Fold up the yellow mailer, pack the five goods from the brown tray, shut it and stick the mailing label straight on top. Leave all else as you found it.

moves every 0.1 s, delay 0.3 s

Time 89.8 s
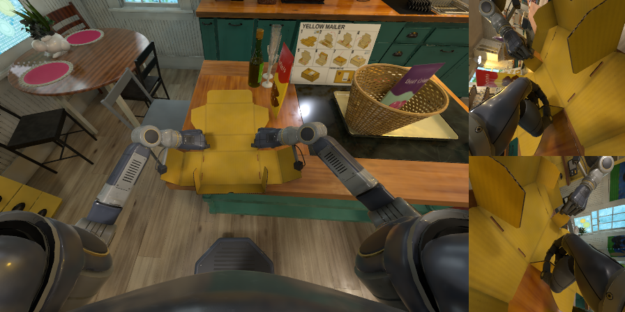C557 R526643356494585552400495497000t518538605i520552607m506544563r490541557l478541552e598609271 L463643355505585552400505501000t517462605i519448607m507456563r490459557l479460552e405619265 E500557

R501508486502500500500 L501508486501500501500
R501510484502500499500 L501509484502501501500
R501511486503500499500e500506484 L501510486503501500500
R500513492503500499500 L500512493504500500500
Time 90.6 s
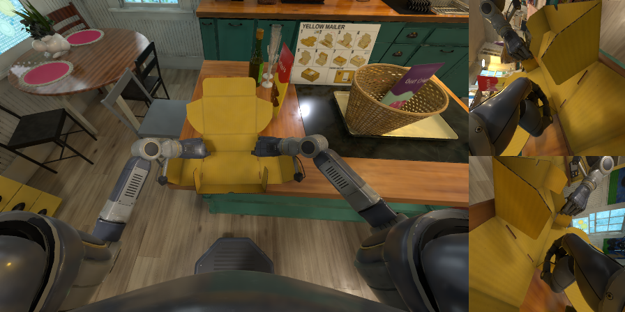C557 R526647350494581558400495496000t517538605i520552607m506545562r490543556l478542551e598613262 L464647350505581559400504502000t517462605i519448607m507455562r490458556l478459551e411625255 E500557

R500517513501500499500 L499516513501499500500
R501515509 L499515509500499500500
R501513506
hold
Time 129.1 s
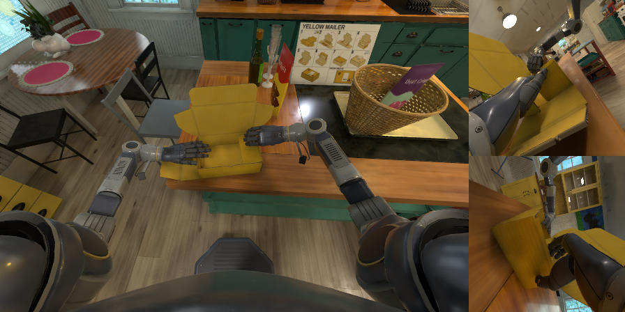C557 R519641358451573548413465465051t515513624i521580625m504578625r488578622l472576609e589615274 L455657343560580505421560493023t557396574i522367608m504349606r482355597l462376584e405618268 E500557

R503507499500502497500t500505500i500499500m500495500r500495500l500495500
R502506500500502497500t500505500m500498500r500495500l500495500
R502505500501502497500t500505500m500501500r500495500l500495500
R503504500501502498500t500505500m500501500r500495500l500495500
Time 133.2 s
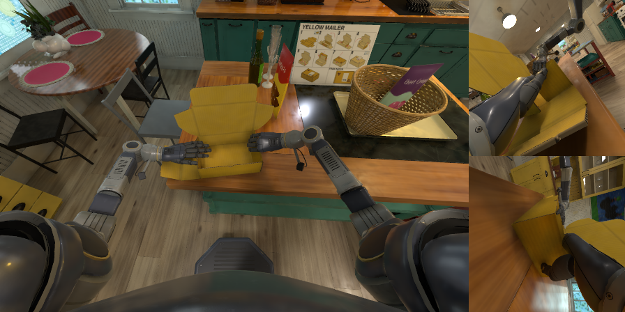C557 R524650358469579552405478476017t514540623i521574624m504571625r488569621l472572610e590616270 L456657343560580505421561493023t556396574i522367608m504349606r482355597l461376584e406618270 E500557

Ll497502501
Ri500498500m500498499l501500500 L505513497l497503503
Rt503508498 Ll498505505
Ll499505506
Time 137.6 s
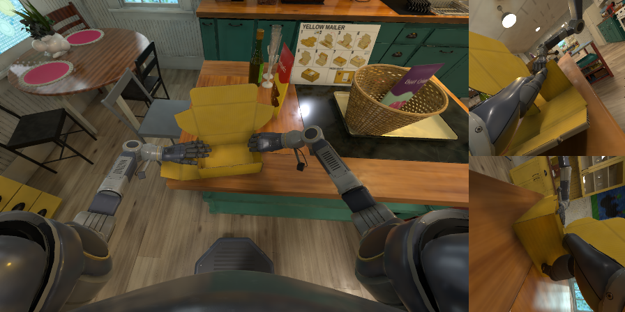C557 R524650358470580551405478478015t513541623i521572625m504570625r488569621l473570610e591616270 L456657343560580503420560493024t557397574i521365606m504349606r482355597l460375583e406618270 E500557

R498520499
R497521499504498499500
hold
hold
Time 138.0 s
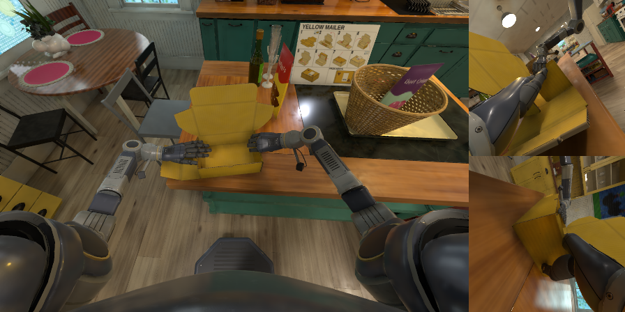C557 R524651358472581551404480478015t513541623i521572625m504568624r488568621l473570610e591616270 L456657343560580503420560493024t557397574i521365606m504349606r482355597l459375583e405618270 E500557

R497519499505498499500 Ll501502503
Ll501503503
hold
L504510498
Li502503503
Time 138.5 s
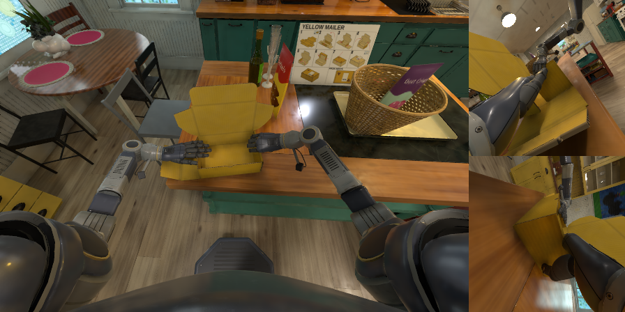C557 R524651358472582550404480479015t512540623i521572625m504568624r488568621l473570610e590616271 L456657343560580503420560493024t557397574i521365607m504349606r482355597l460375583e405618270 E500557

Ll500501502
R497518500t504512496i500498500m500499500
R498515499t505521491i500492498m500496499r500498500
R498513499t506528486i500489497m500494498r500497500 Ll500502502
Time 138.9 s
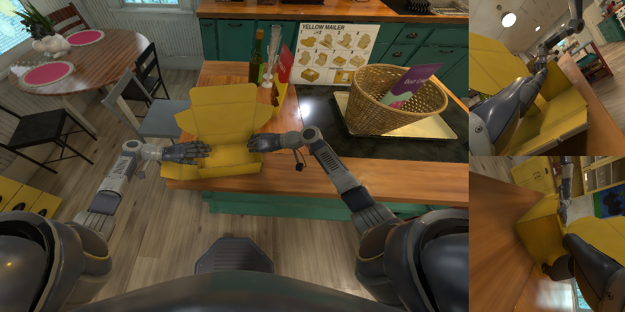C557 R524651358471582550404480479015t512540623i521572625m504568624r488568621l473570610e590616271 L456657343560580503420560493024t557397574i521365606m504349606r482355597l461377585e405618270 E500557

R498512499 Li501502502l499503503
Rr500499500 Ll499503504
Rr500501500 Ll498502503
hold
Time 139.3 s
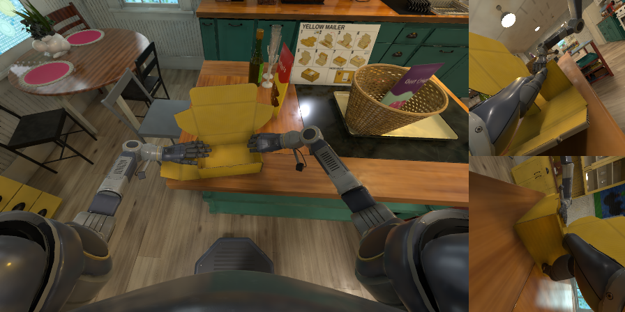C557 R524651357472582551404481479011t512541623i521568624m504567624r488567621l473570610e591616270 L456657343559580504420560493025t557396574i521364606m504349606r482355597l460376584e405618269 E500557

Ll498502502
Rr500498499
hold
hold
R498510500502497501500
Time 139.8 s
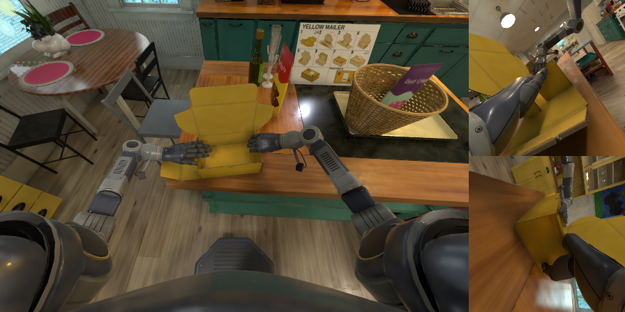C557 R524651357472582551404481479011t513542623i521568624m504567624r488568621l473570610e590616270 L456657343560580505420560494025t556396574i521364605m504349606r482355597l459374581e405618269 E500557

R499507500499497501500
R499503501498497502500
R499501501497497502500
R499500501
hold
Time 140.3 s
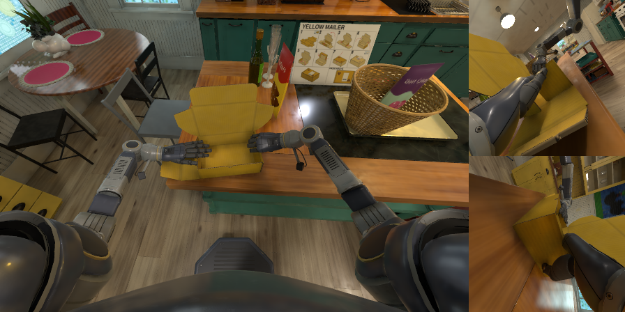C557 R524651357472583548404480479011t512542623i521567624m504567624r488567621l473570610e591615271 L456657343560580505420560494025t556396574i520364605m504349606r482355597l459374582e405618269 E500557

R499500499500497503500
hold
Rt507528486r500499500
hold
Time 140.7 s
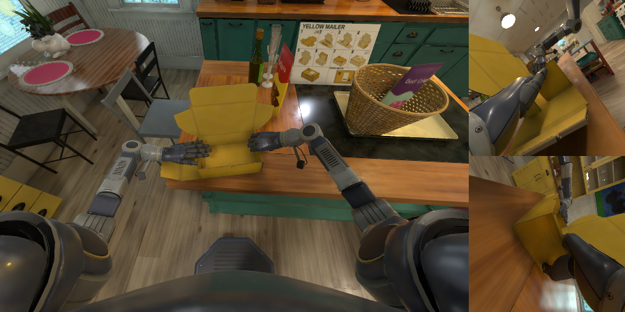C557 R524651357472584547404480478008t512542623i521565623m504565623r488566620l473570610e591615272 L456657342559580505420560494025t556396574i521364605m504349606r482355597l459374582e405618268 E500557

hold
Ri500497500m501499500r500501501
Rt506524488i500498500r500502501
R499501499501498503500t506520491i500501501m500501501
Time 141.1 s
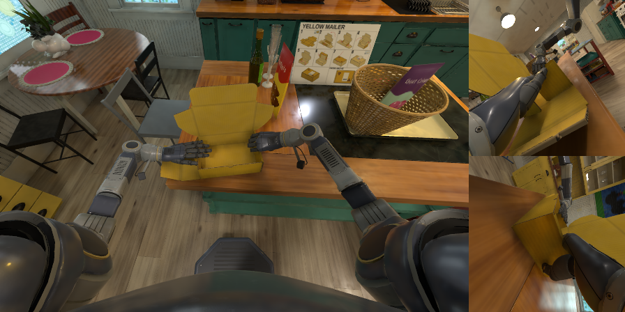C557 R524651357472584547404480478008t512542623i521565623m504564623r488565620l473570610e591615272 L456657342559580505420560494025t556396574i521364605m504349606r482355597l459374582e405618268 E500557

R499501499503498503500t505517493i500502501m500501501r500502500
R499502498504497503500t504515495i500503501m500502501
R499503497504497503500t503513495m500501500
R499505497503498502500t502512495i500501500r500499500
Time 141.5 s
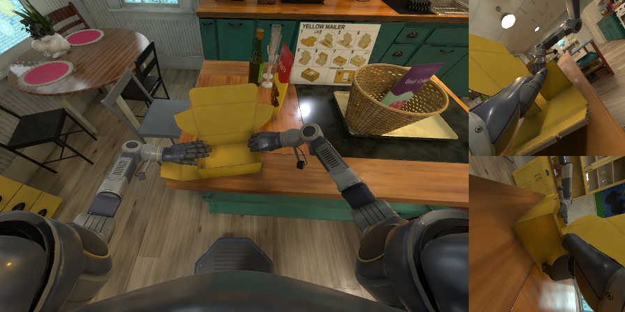C557 R524651357472583548404480478010t513541623i521566624m504566624r488567621l473570610e590615271 L456657342559580505420560494025t556396574i521364605m504349606r482355597l459374582e405618268 E500557

R499507497503498501500t501512495
R499510497503498500500t501511496i500501500
R499513497
R498515498502499499500t502510497r500501500e498503497
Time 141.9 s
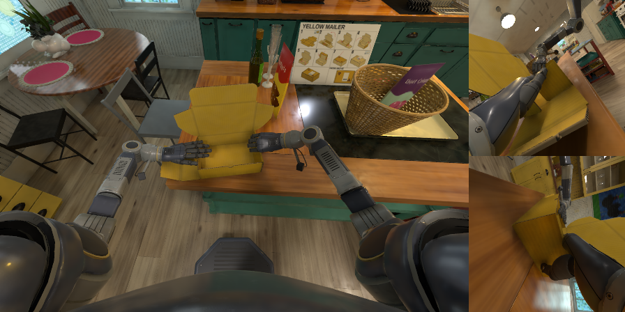C557 R524650357470580552405480477014t514540623i521570624m504568625r488568621l473570610e590617269 L456657342560580505420560494025t556396574i521364605m504349606r482355597l459374582e405618268 E500557

R498517498
R498517498
hold
R498517499504498498500r500499500
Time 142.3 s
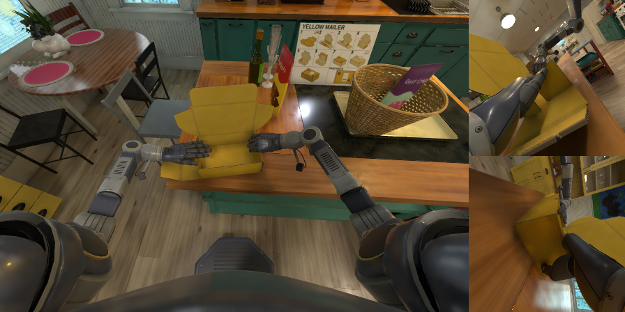C557 R524651358471581551404480479014t513540623i521571624m504568625r488568621l473570610e590616270 L456657343560580505420560494025t556396574i520364605m504349606r482355597l459375582e405618269 E500557

Rt504509497m500501500
hold
hold
R499513500502498500500t505517493i500496499m500497499
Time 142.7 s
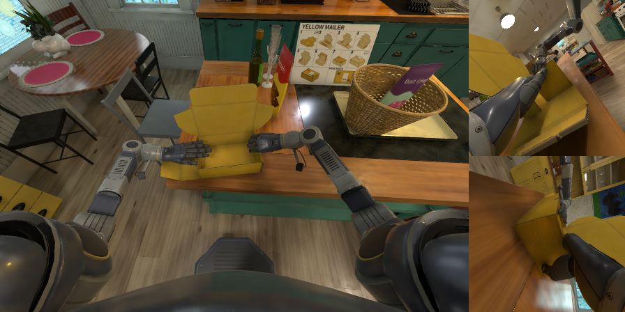C557 R524651358471582550404480479014t512540623i521571624m504568625r488568621l473570610e590616271 L456657343559580505420560494025t556396574i520364605m504349606r482355597l459375582e405618269 E500557

R499508501500497500500t506527487i500490498m500494498r500499500
R499504501499498500500t507529486i500489498m500494498
R499500502498498502500t507529486m500495498r500498499l500498499
Rm500496499r500499500
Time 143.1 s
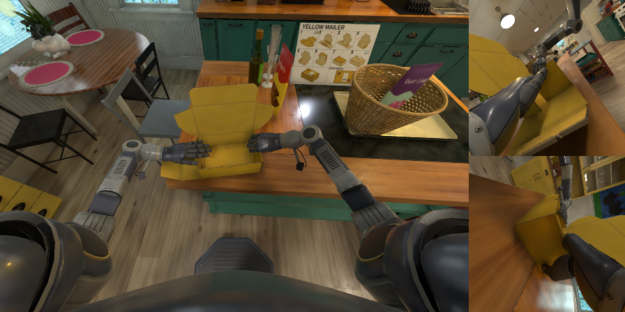C557 R524651357471583548405479478014t512540623i521570624m504568624r488568621l473570610e591615271 L456657343560580505420560494025t556396574i520364605m504349606r482355597l459375582e405618269 E500557

R499500501500498502500i500495499l500499500
hold
hold
Rt507529485r500502500l500501500
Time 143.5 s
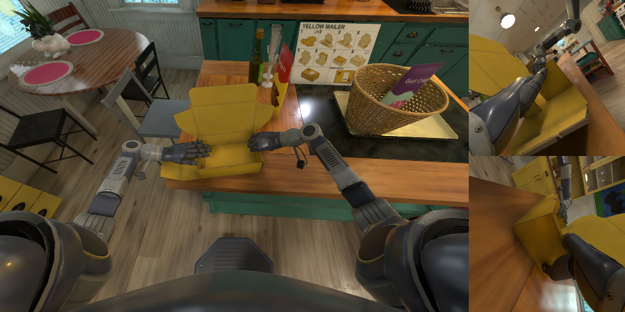C557 R524651357471584546405480478009t512541623i521565623m504565623r488566621l473568609e591614272 L456657342559580505420560494025t556396574i521364605m504349606r482355597l459375582e405618268 E500557

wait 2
R499501499502498503500r500498499
R499502499504498503500
R499503498505497503500
R500505498505497503500
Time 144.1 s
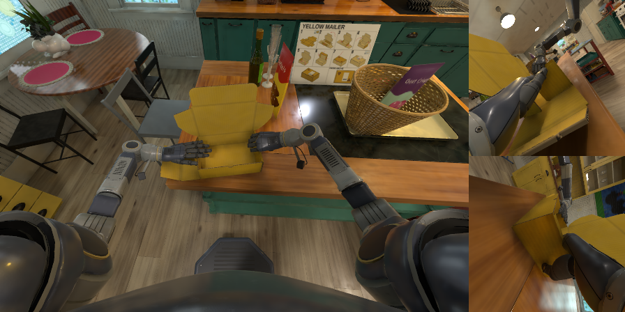C557 R524651357472583548404480478008t513541623i521565624m504565624r488567621l473570609e591615271 L456657342559580505420560494025t556396574i521364605m504349606r482355597l459375582e405618268 E500557

R500508498504498502500
R499512497503498501500t503529485r500499500
R499515497502497500500t504528486
R499518498503497499500
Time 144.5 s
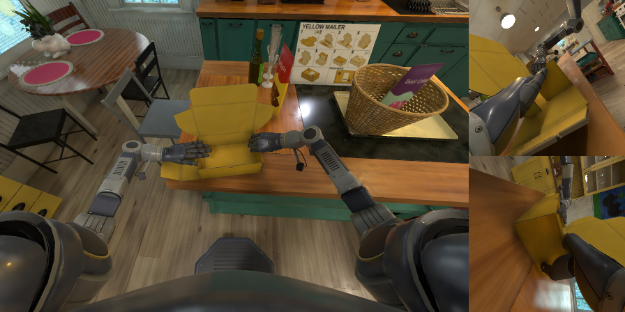C557 R524651358472581552404480478008t515541623i521565624m504564624r488566620l473570609e590616269 L456657342560580505420560494025t556396574i521364605m504349606r482355597l459375582e406618268 E500557

hold
hold
hold
R499513499502497501500
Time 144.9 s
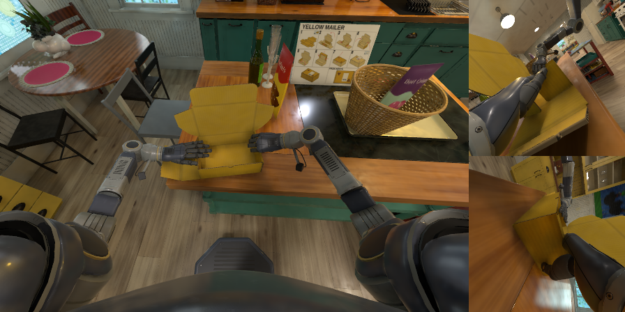C557 R524651358473582551404481479008t514542623i521565624m504565624r488566621l473570609e590616270 L456657343560580505420560494025t556396574i520364605m504349606r482355597l459375582e405618269 E500557

R499509499500496501500
R500505500500496502500
R501502501499496503500
R502501501498495505500i500495498r500501500
R503500501498495508500
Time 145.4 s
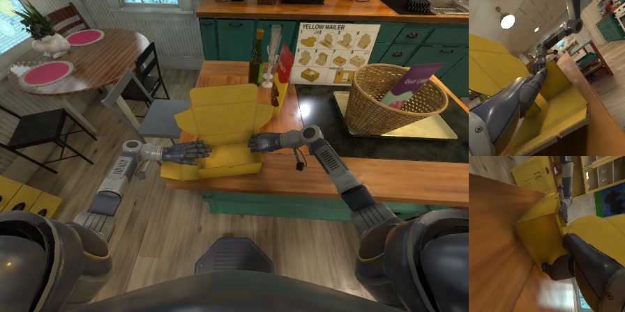C557 R524651357472583548404481479008t513542623i521565624m504565624r488565621l473570609e590615271 L456657343560580505420560494025t556396574i521364605m504349606r482355597l459375582e405618269 E500557

R504500501497494509500 Ll501499498
R505500500497493509500t507529485r500499500l500499500e500496508 Li501502502l502499498
Ll501499498
Ll499499498
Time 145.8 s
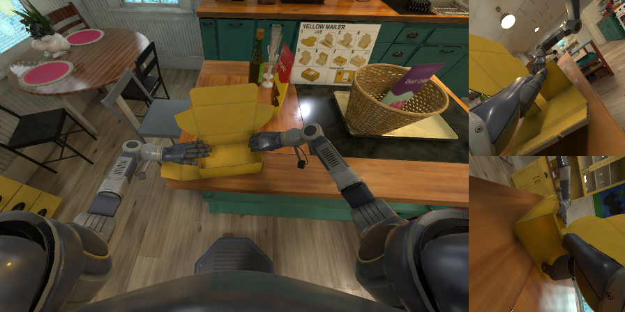C557 R524651358468583545406476477009t512540624i521565623m504564624r488566621l473570609e590615273 L456657342560580505420560494025t556396574i521364606m504349606r482355597l459374582e406618268 E500557

Ll496500499
hold
R502500497i499496500r500501500l500501500 Ll497501501
Li500501501l497502502
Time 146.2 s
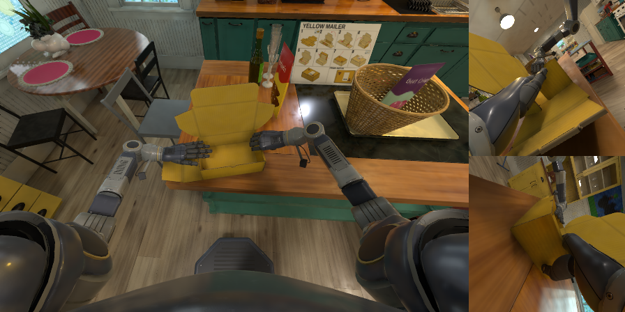C557 R525650358465583543407473476011t512539624i521565623m504565624r488566621l472569609e591614273 L456657342560580504420560495025t556396574i521364606m504349606r482355597l462372578e406618268 E500557

R502500497498495505500t508528487i500497500m500499499 Ll497503503
R502501498495495504500t507523490i500499500m500500499r500499500 Ll497503504
R501502498493495502500t507520492i501500500m500501500 Ll497503504
R501503499491495501500t507517493i500501500 Ll497503504
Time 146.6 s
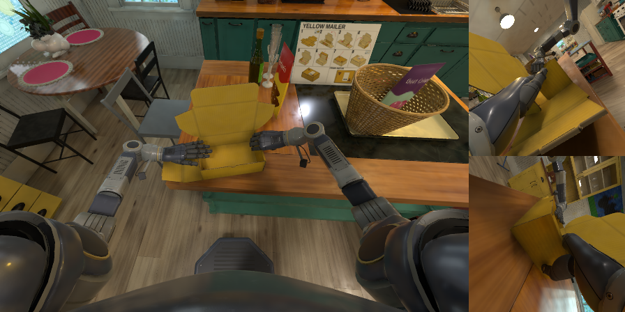C557 R525650357464583543407473475012t512539624i520566624m504565624r488567621l472570609e591614273 L456657342560580504420560495025t556396574i521364605m504349606r482355597l460371577e406618268 E500557

R501503500490495501500t508516495i500501501r500501500 Ll497503504
R500504501489496500500t509514495i500501501
R499505501489498499500t509513496m501500500 Ll498503504
R499506501488499498500t509512496i500499500
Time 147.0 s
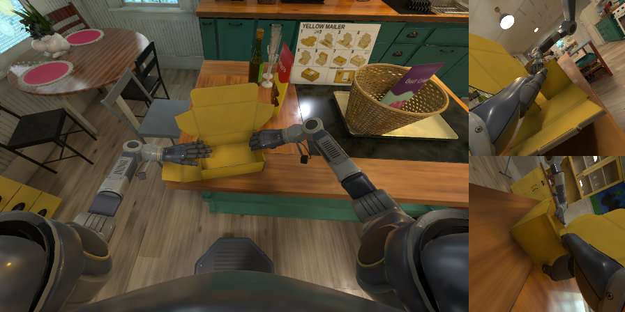C557 R525651357465588533407472475014t510539623i521570624m504567624r488567621l472570609e591610279 L456657342560580504420560495025t556396574i520364605m504349606r482355597l459372579e405618268 E500557

R499506501488499498500t507511497
R499505501493500499500t506510497i500498500m500499500 Ll499503504
R499505500497500500500t505509497 Li501501501
Rm499499500
